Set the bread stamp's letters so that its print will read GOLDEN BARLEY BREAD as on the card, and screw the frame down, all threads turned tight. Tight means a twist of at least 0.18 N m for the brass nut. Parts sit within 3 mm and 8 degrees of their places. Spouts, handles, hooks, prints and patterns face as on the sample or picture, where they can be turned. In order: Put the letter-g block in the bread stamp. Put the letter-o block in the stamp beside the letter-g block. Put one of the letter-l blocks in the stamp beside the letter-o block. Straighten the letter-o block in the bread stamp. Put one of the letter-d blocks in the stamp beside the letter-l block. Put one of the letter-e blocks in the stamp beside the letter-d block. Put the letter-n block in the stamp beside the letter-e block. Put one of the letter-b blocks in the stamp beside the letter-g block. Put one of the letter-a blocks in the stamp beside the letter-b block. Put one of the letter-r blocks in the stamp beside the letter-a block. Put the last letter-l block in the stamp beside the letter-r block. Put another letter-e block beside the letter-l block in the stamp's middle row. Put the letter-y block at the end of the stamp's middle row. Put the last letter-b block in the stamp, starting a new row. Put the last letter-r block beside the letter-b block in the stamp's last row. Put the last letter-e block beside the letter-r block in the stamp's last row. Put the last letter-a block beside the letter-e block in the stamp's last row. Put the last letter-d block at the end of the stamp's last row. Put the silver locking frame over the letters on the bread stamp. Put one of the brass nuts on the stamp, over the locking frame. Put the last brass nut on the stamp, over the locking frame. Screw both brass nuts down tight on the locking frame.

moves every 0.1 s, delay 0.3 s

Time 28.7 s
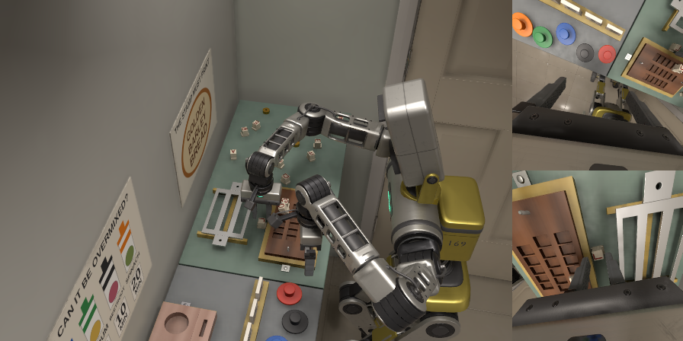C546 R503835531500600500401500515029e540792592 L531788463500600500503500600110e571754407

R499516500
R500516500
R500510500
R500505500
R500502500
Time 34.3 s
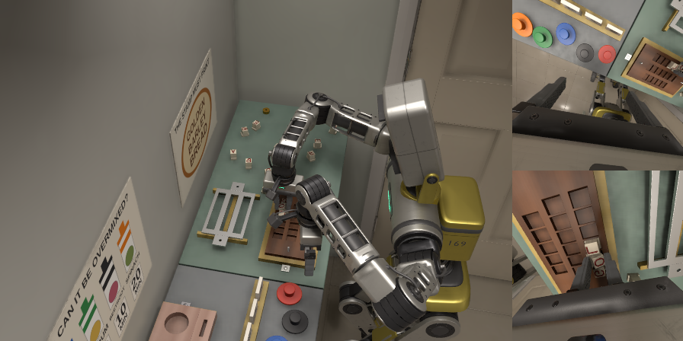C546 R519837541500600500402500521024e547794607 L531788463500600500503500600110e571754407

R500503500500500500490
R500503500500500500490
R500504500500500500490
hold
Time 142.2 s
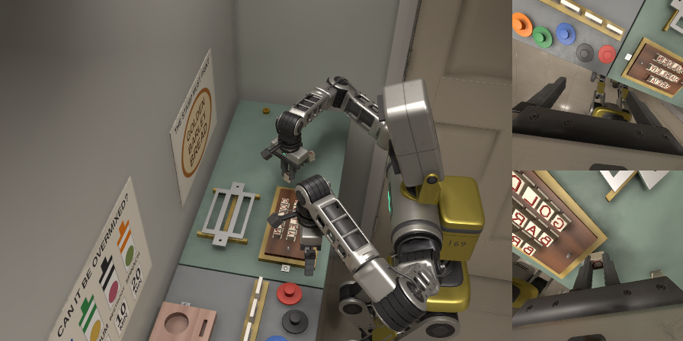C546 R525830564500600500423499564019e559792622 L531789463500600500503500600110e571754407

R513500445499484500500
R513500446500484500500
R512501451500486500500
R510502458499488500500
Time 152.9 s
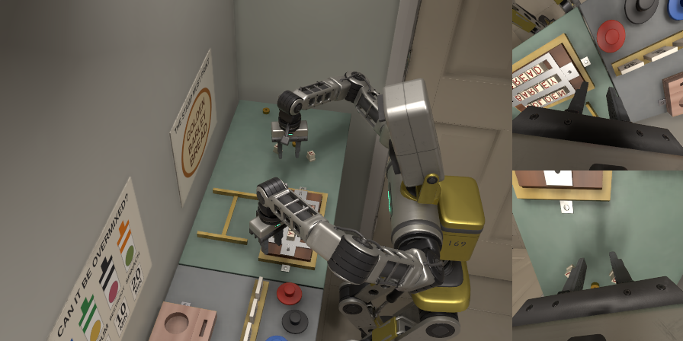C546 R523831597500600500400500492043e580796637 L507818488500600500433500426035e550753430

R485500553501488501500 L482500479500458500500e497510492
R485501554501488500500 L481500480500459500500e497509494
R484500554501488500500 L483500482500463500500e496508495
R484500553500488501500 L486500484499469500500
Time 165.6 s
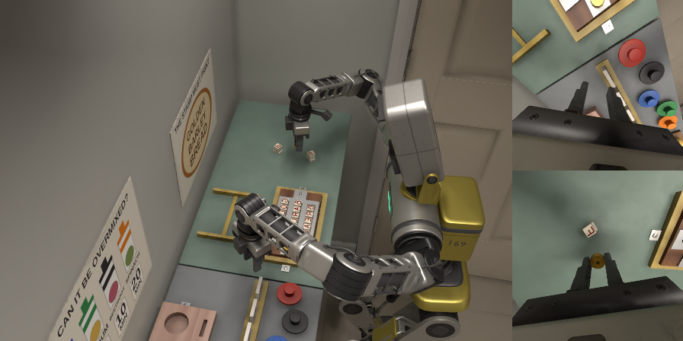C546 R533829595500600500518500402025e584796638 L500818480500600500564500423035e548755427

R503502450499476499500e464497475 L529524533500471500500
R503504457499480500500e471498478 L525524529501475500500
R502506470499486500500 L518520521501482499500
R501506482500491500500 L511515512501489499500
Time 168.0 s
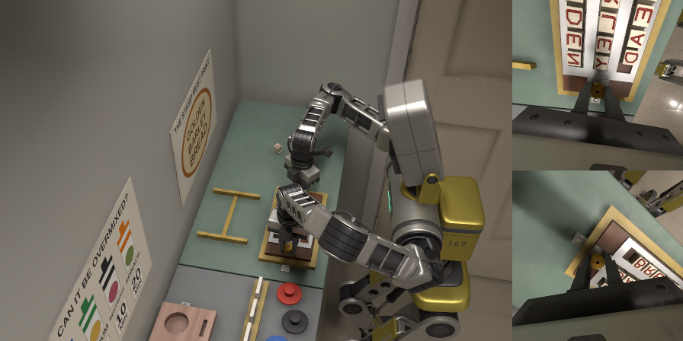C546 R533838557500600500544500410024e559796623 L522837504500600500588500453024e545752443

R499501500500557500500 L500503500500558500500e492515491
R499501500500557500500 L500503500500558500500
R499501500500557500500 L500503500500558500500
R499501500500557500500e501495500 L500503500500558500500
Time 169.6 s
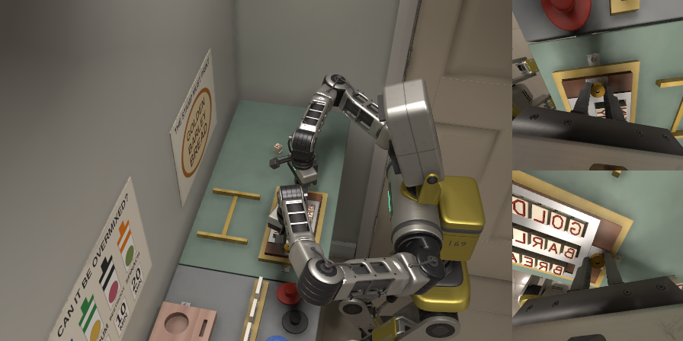C546 R533838557500600500483500599024e561789623 L522837504500600500429500570024e534775433

R500502500500557500500 L500503500500558500500e497509499
R500502500500557500500 L500503500500558500500
R499502500500556500500 L500503500500557500500
R499502500500553500500e501494499 L500503500499554500500
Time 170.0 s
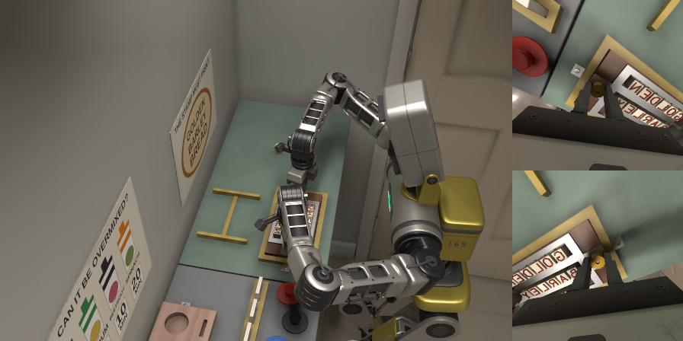C546 R533838557500600500564500577024e561786623 L522838504500600500507500600024e533778432

R499502500500547500500 L500503500499548500500
R499502500500529500500 L500503500500529500500
L500503500500510500500
hold
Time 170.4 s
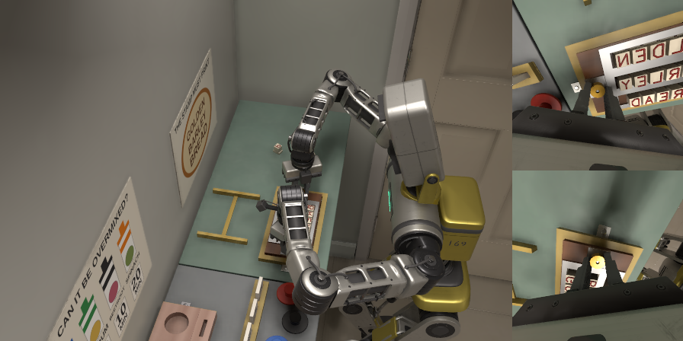C546 R533838557500600500600500509024e562784623 L522838504500600500576500565024e532782432

R499502500500500500500
hold
R499502500500499500510 L500503500500501500510
hold
R500501500
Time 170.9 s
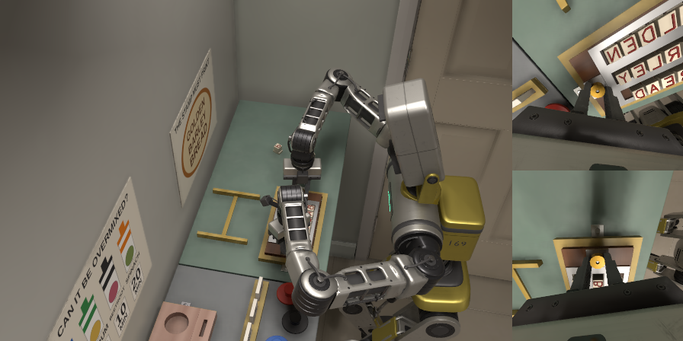C546 R533838557500600500600500499024e562784623 L522838504500600500581500558024e532783432

hold
R500499500500496500500 L500500500500496500500
R500500500500478500500 L500500500500477500500e501495502
R500500500500458500500 L500499500500457500500
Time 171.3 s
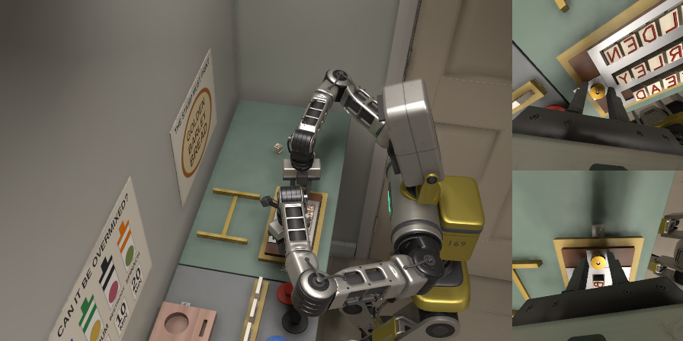C546 R533838557500600500600500500034e562784623 L522838504500600500582500557034e532783432

R500500500500446500500e499503500 L500499500500447500500e502491502
R500500500500443500500 L500500500500443499500
R500500500500442500500 L500500500500442500500
R500500500500442500500 L500500500500442500500e503489501
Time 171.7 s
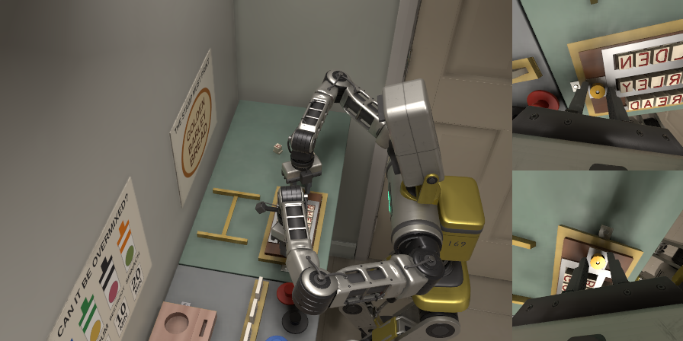C546 R533838557500600500586500552034e562785623 L522838504500600500541500591034e533780432

R500500500500442500500 L500500500500442500500
R500500500500441500500 L500500500500441500500
R500500500500441500500e499503500 L500500500500441500500e504490501
R500500500500442500500 L500499500500442500500
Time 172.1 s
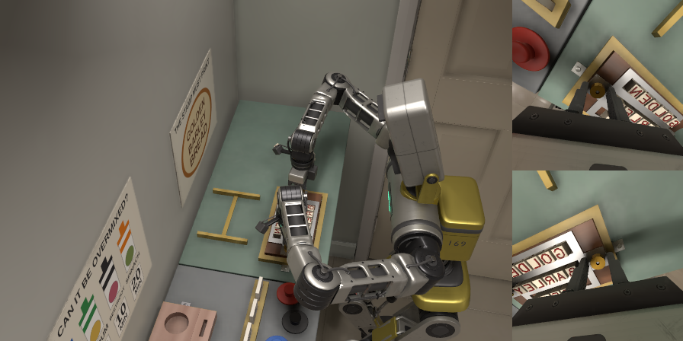C546 R533838557500600500515500599034e561788623 L522838504500600500456500590034e534776433

R500500500500442500500 L500499500500442500500
R500500500500442500500 L500500500500442500500e504488502
R500500500500442500500 L500500500500442500500
R500500500500442500500e499502499 L500500500500442500500
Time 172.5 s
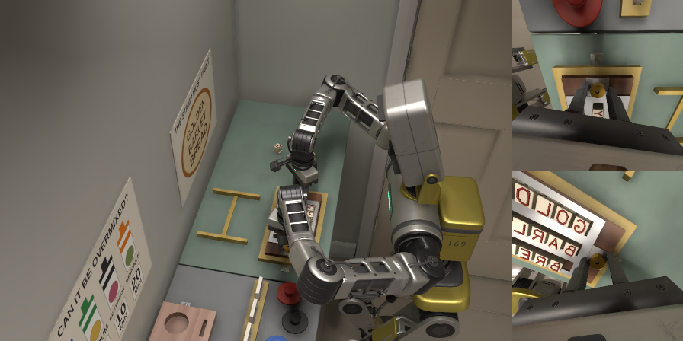C546 R533838557500600500433500574034e561790623 L522838504500600500403500522034e535772434

R500500500500441500500 L500500500500442500500
R500499500500441500500 L500500500500442501500e506485505
R500500500500442500500 L500500500500441500500
R500500500500442500500 L500499500500441500500
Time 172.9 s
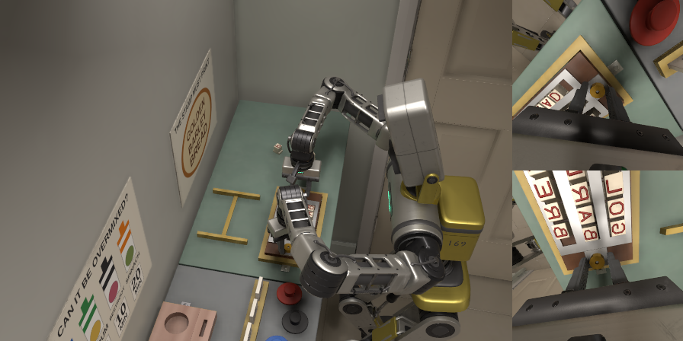C546 R533838557500600500400500496034e560792623 L522838504500600500420500439034e537767435

R500500500500442500500 L500500500500442500500e507485507
R500500500500442500500 L500500500500443500500
R500500500500445500500e500500500 L500499500500446500500
R500500500500452500465 L500500500500452500466
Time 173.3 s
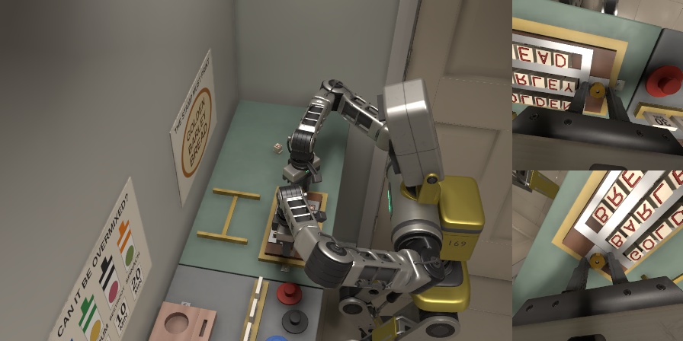C546 R533838557500600500439500421034e560794623 L522838504500600500497500400034e540760437

R500499500500471500500 L500500500500471500500
R500500500 L500500500500490500500
hold
R500500500500504500500 L500500500500504500500
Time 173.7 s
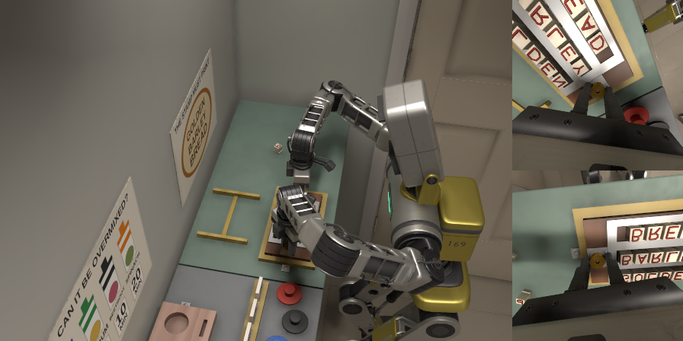C546 R533838557500600500502500400024e559795623 L522838504500600500559500419024e543756440

R500500500500522500500 L500500500500523500500
R500500500500543500500 L500500500500543500500e494509495
R500500500500554500500 L500500500500553500500
R500500500500557501500 L500500500500557500500
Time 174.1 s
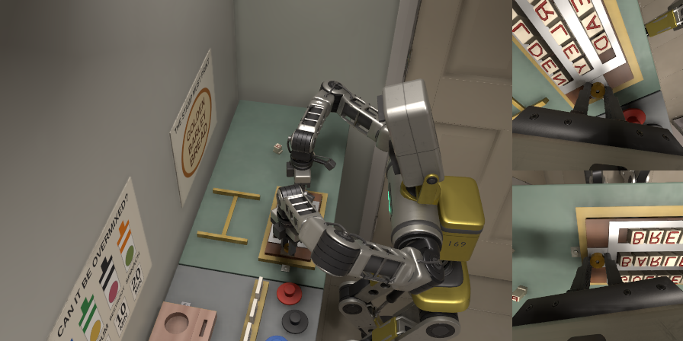C546 R533838557500600500489500401024e559795623 L522838504500600500548500412024e542757439

R500500500500558501500 L500500500500558500500
R500500500500558500500e501495500 L500500500500558500500
R500500500500558500500 L500500500500558500500e495511496
R500500500500559500500 L500500500500558500500
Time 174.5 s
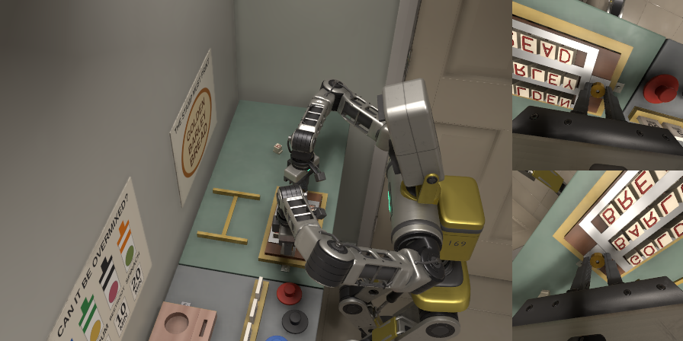C546 R533838557500600500418500442024e560794623 L522838504500600500467500406024e539763436

R500500500500559500500 L500500500500558500500
R499500500500558500500e501493499 L500500500500559500500
R499500500500558500500 L500500500500559500500
R499500500500559500500 L500500500500558500500e497509498
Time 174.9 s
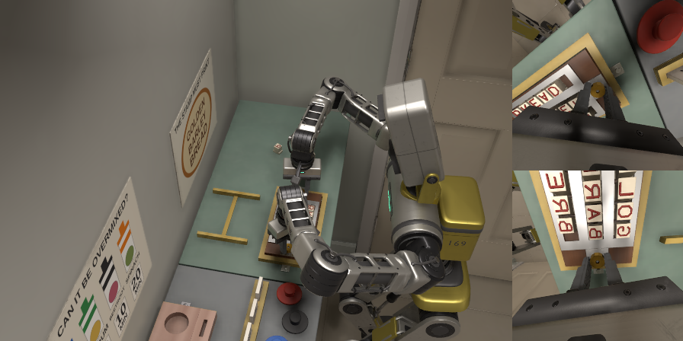C546 R533838557500600500404500526024e560792623 L522838504500600500406500465024e536769434

R499500500500559500500 L500500500500558500500
R499500500500558500500 L500500500500558500500
R499500500500558501500 L500500500500558500500e497509498
R499500500500558501500 L500500500500558500500
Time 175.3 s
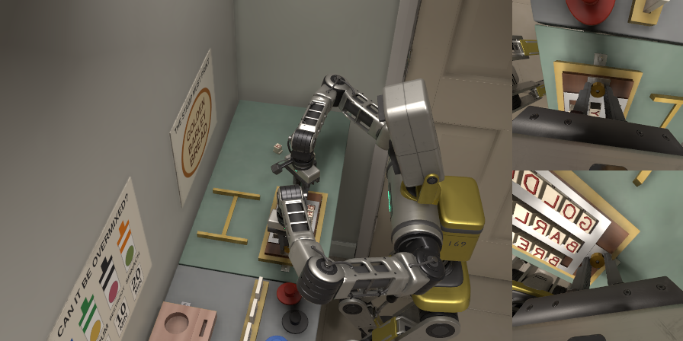C546 R533838557500600500459500591024e561789623 L522838504500600500414500551024e535774433

R499500500500558500500e502492500 L500500500500559500500
R499500501500559500500 L500500500500559500500
R499500501500559500500 L500500500500558500500e498507499
R499500501501558500500 L500500500500557500500
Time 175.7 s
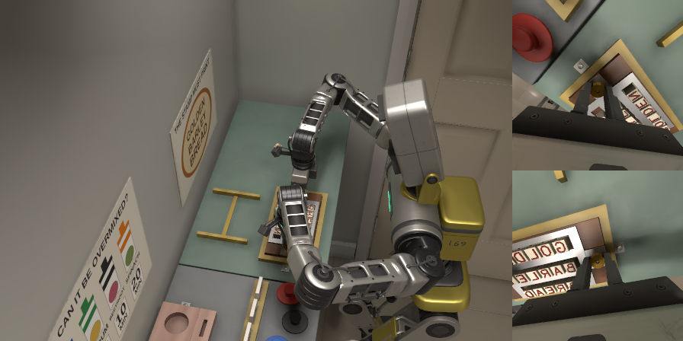C546 R533838557500600500543500590024e561787623 L522838504500600500484500599024e533778433

R499500501501555500500 L500500500500555500500
R499500501501548500500 L499500500500548500500e499505500
R499500501500529500500 L500500500500529500500
L500500500500510500500
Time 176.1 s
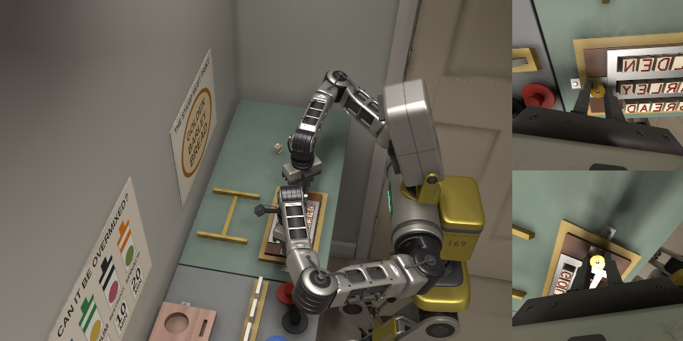C546 R533838557500600500597500525024e562785623 L522838504500600500564500577024e532782432

hold
R499500501501500500500
hold
hold
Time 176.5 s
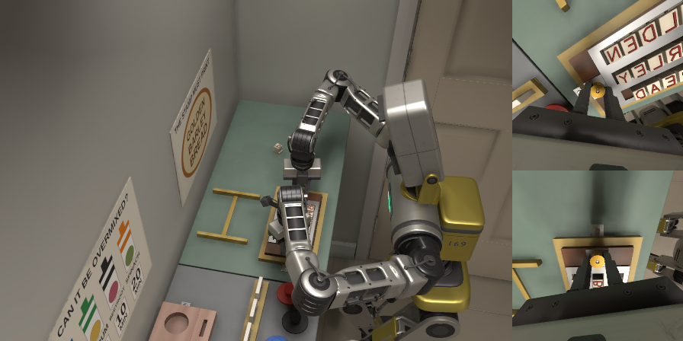C546 R533838557500600500600500499024e562784623 L522838504500600500582500558024e532782432

R499500501500499500510 L500500500500500500510
hold
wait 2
R501500500500496500500 L500500500500496500500
R501500500500478500500e500499500 L499500501500478500500
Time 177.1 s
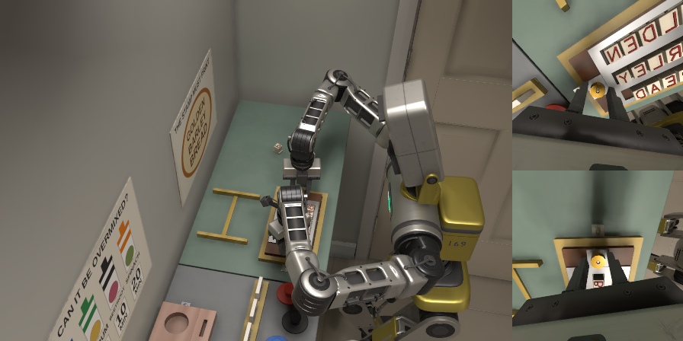C546 R533838557500600500600500500034e562784623 L522838504500600500582500557034e532782432

R500500500500458500500 L500500501500457500500
R500500500500446500500 L500500500500446500500
R500501500500443500500 L500501500500443500500e503491499
R500500500500442500500 L500500500500442500500
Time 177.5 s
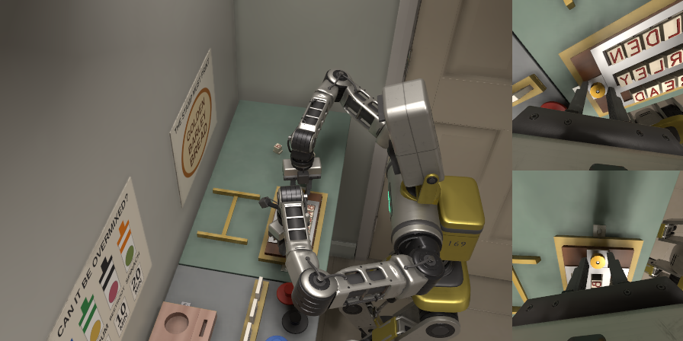C546 R533838557500600500597500523034e562784623 L522838504500600500566500575034e532781432

R500500500500442500500e499503500 L500499500500442500500
R500500500500442500500 L500500500500442500500
R500500500500441500500 L500500500500442500500
R500500500500441500500 L500500500501442500500e504489501
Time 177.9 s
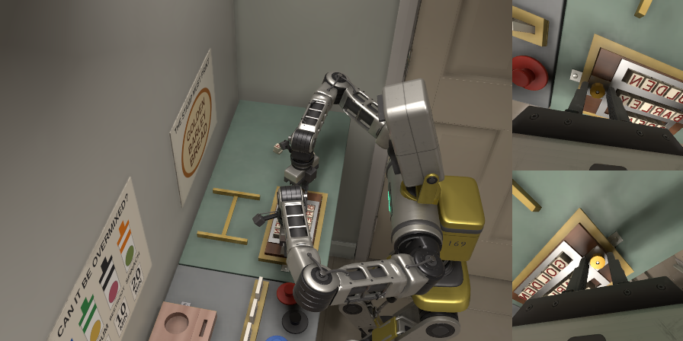C546 R533838557500600500546500589034e561787623 L522838504500600500487500599034e533777433

R500500500500442500500 L500500500501442500500
R500500500500442500500e500503501 L501500500500442500500
R500500500500442500500 L500500500500441500500
R500500500500442500500 L500500500500441500500e505487503
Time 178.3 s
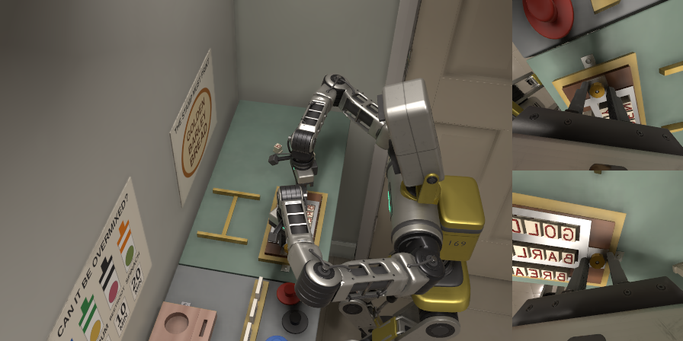C546 R533838557500600500461500592034e561790623 L522838504500600500415500553034e535773433

R500500500500441500500 L500500500500442500500
R500500500500441500500e499502499 L500500500500442500500
R500500500500442500500 L500500500500442500500
R500500500500442500500 L500499500500442500500
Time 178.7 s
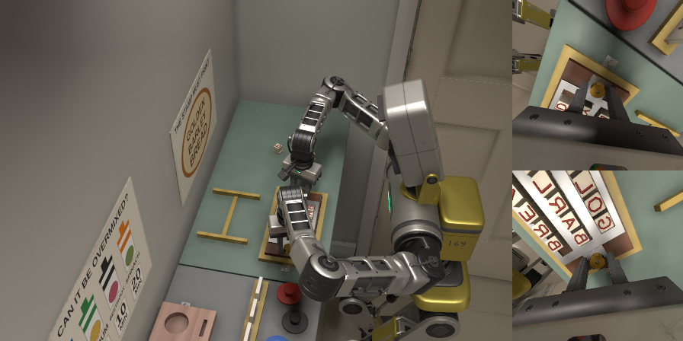C546 R533838557500600500404500529034e560792623 L522838504500600500405500468034e537768435

R500500500500442500500 L500500500500442500500e507485506
R500500500500442500500 L500500500500442500500
R500500500500442500500e499502499 L500500500500442500500
R500500500500445500500 L500500500500445500500
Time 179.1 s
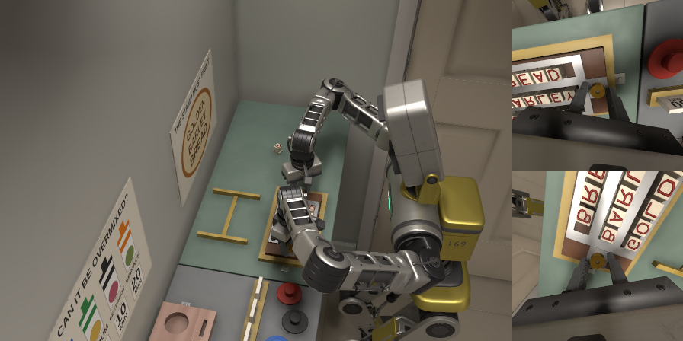C546 R533838557500600500417500444034e560794623 L522838504500600500464500407034e539763437

R500500500500452500466 L500500500500452500466
R500501500500471500500 L500500500500471500500
hold
R500500500500499500500 L500500500500499500500
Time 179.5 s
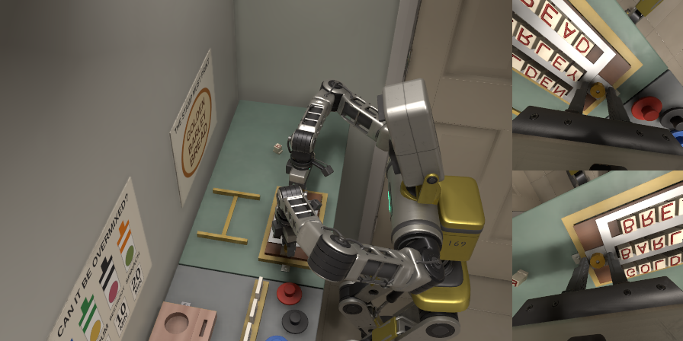C546 R533838557500600500486500401034e559795623 L522838504500600500546500411034e542757439

R500500500500504500500 L500500500500504500500
R500500500500522500500 L500500500500523500500
R500500500500543500500e501494500 L500500500500543500500
R500500500500554500500 L500500500500553500500
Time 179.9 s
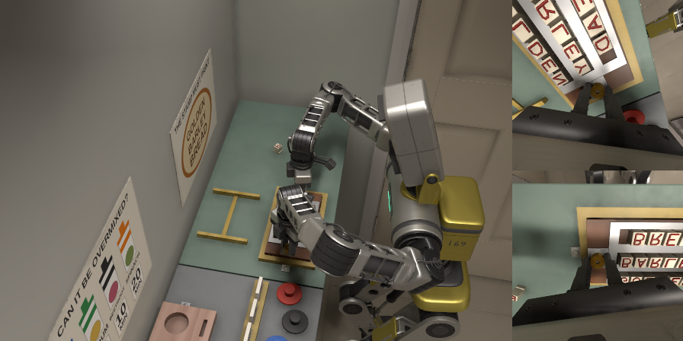C546 R533838557500600500502500400024e559795623 L522838504500600500559500420024e542757440

R500500500500557500500 L500500500500557500500e494512494
R500500500500558500500 L500500500500558500500
R500500500500558500500 L500500500500558500500
R499500500500558500500 L500500500500558500500
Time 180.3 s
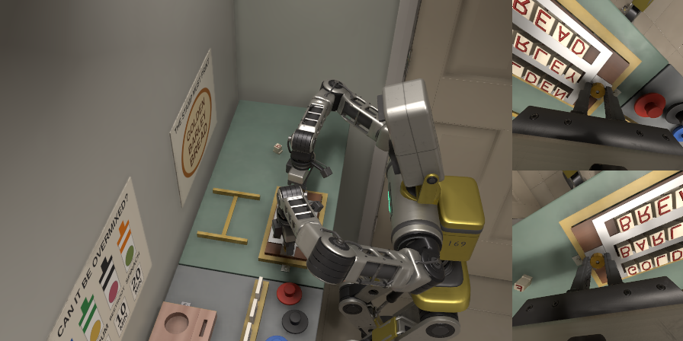C546 R533838557500600500441500419024e560794623 L522838504500600500499500400024e539762437

R499500500500558500500e501494500 L500500500500558500500e496511496
R499500500500559500500 L500500500500558500500
R499500500500559500500 L500500500500559500500
R499500500500558500500e501495500 L500500500500559500500
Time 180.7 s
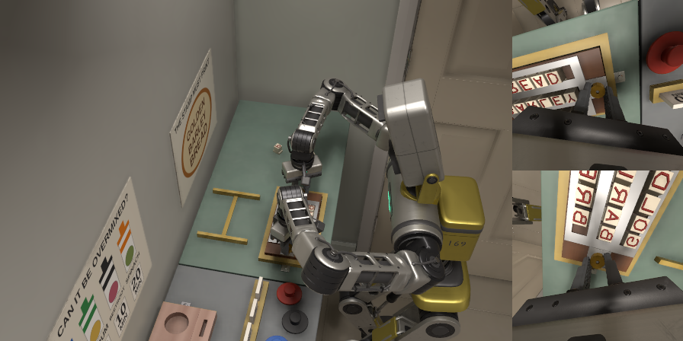C546 R533838557500600500400500493024e560792623 L522838504500600500422500437024e537768435

R499500500500558500500 L500500500500558500500
R499500500500559500500 L500500500500558500500e497508498
R499500500500559500500 L500500500500558500500
R499500500500558500500e501493499 L500500500500558500500
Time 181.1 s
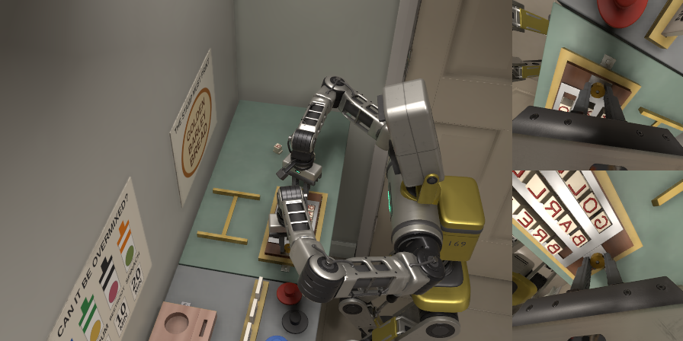C546 R533838557500600500431500572024e561790623 L522838504500600500402500520024e535773433

R499501500500558500500 L500500500500558500500
R499501500500559500500 L500500500500559500500e498508499
R499501500500559500500 L500500500500559500500
R499501500500558500500e501493499 L500500500500558500500
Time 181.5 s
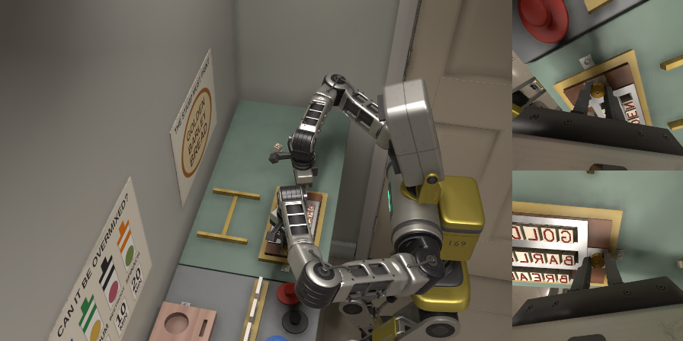C546 R533838557500600500512500599024e561788623 L522838504500600500453500588024e533778433

R499501500500557500500 L500500500500557500500
R499501500500555500500 L500500500500555500500
R499501500500548500500 L500500500500548500500e499504500
R499501500500529500500 L500500500500529500500
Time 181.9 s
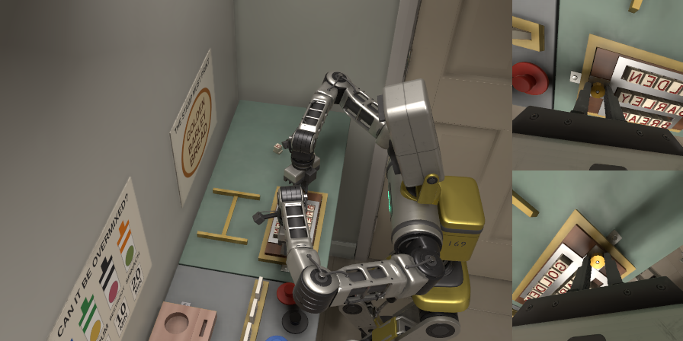C546 R533838557500600500584500554024e562785623 L522838504500600500538500593024e532781432

L500500500500510500500
R499500500500502500500
hold
hold
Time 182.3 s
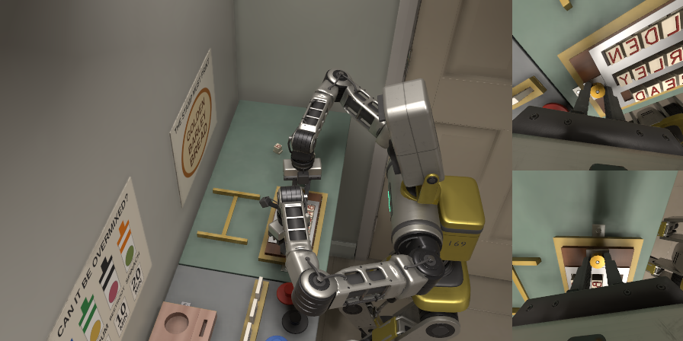C546 R533838557500600500600500500024e562784623 L522838504500600500582500558024e532783432

R499500500500499500510 L500500500500500500510
hold
hold
hold
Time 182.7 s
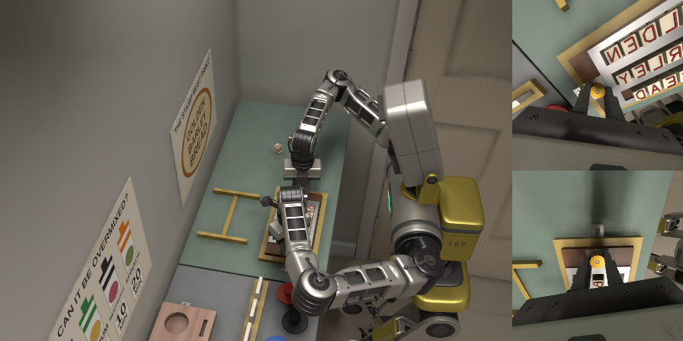C546 R533838557500600500600500499024e562784623 L522838504500600500582500558024e532783432

R501500500500496500500 L500500500500496500500
R501500500500477500500 L500500500500478500500
R500500501500457500500e500502500 L500500500500457500500
R500501501500447500500 L500500500500446500500
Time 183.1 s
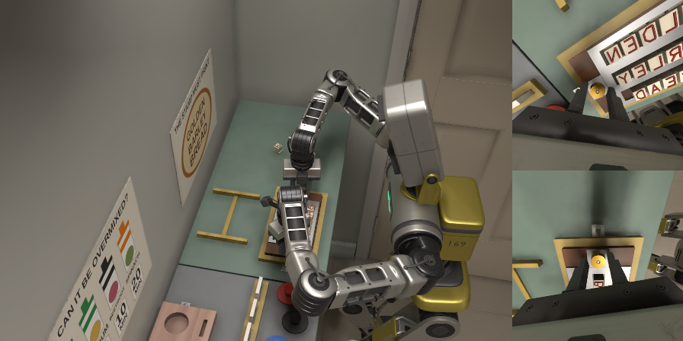C546 R533838557500600500600500500034e562784623 L522838504500600500581500558034e532783432

R500500500500443500500 L500500500500443500500e502491502
R500500500500442500500 L500500500500442500500
R500500500500442500500 L500500500500442500500
R500501500500442500500e498504499 L500500500501442500500e503491502
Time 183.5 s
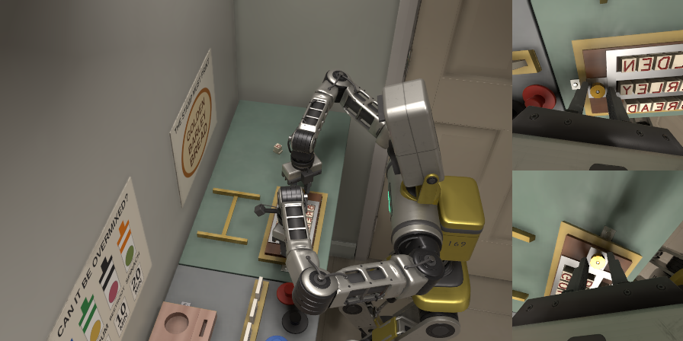C546 R533838557500600500580500560034e562786623 L522838504500600500530500595034e533780432

R500500500500442500500 L500500500500442500500
R500500500500441500500 L500500500500442500500
R500500500500441500500 L500500500500441500500e504488502
R500500500500442500500 L500500500500441500500
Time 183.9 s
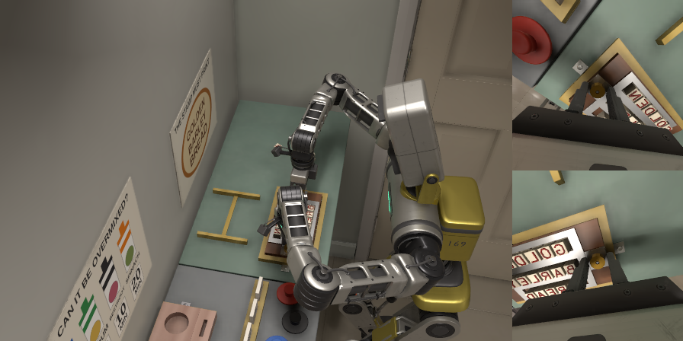C546 R533838557500600500504500600034e561788623 L522838504500600500446500584034e534776433

R500500500500442500500e499501499 L500500500500442500500
R500500500501442500500 L500500500501442500500
R500500500500442500500 L500500500500442500500
R500500500500441500500 L500500500500442500500e505486505
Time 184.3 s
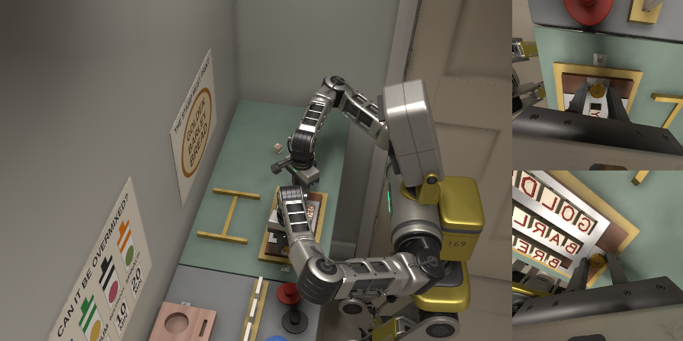C546 R533838557500600499426500567034e561791623 L522838504500600500401500511034e535771434

R500500500500442500500 L500500500500442500500
R500500500500442500500 L500499500500442500500
R500500500500441500500e499503499 L500500500500442500500
R500500500500441500500 L500500500500441500500
